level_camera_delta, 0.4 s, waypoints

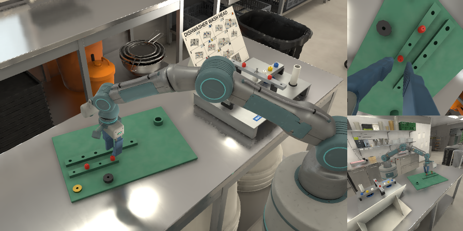R -232 960 960, -7 99 7, -70 -10 71, 29. Base. Camera 1041, 0 64 77, 100 -1 0

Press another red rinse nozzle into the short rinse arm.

R495526494500500500500 B500500500
